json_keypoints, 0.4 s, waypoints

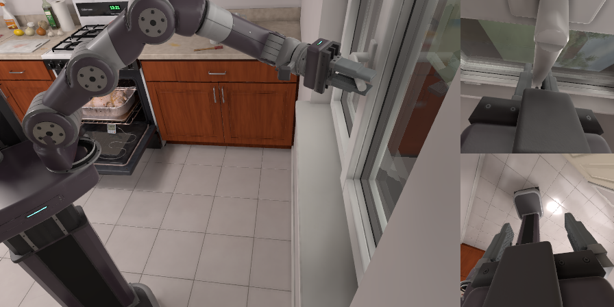R 393 -190 1355, 0 0 -100, 0 -100 0, 94. L 476 702 1461, 98 19 -7, 8 -8 99, 21. Camera 759 193 1757, -63 41 -66, 59 80 -7
{"right": {"points": [392.8, -189.6, 1475.4, 393.0, -132.5, 1355.4, 393.0, -246.5, 1355.4]}, "left": {"points": [358.2, 679.5, 1468.8, 477.6, 700.2, 1481.3, 474.1, 703.6, 1440.3]}}

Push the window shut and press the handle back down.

{"right": {"points": [393.6, -189.6, 1475.1, 393.6, -132.7, 1355.0, 393.6, -246.7, 1355.1]}, "left": {"points": [360.0, 682.3, 1459.1, 476.6, 706.0, 1440.6, 470.9, 711.4, 1422.2]}}
